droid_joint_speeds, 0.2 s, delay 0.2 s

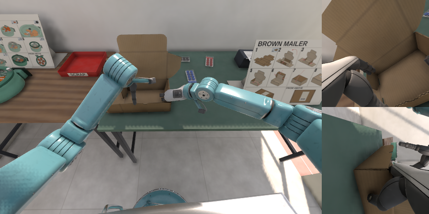R joints 63 40 -71 97 61 -32 -51, 584 -88 37, 64 6 -76, -4 100 5, 11, tips 16 38 122, 22 66 125, 4 64 125. L joints 54 8 -42 102 5 -105 49, 565 83 110, 2 3 -100, -99 -16 -2, 96, tips 15 14 122, 21 -104 125, 4 -108 124. Torso joints 248. Base. Camera 167 -7 511, 60 -6 -80, -9 -100 0

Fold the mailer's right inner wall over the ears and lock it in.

[0.00, 0.00, 0.00, 0.00, 0.00, 0.00, 0.00, 1.00, 0.000, 0.000, 0.000, 0.000, 0.000, 0.000, 0.000, 0.000, 0.000, 0.30, 0.12, -0.30, -0.16, 0.56, 0.47, -0.33, 0.00, 0.000, 0.000, 0.000, 0.000, 0.026, 0.004, 0.000, 0.000, 0.000, -0.001, 0.000, 0.000, 0.00]
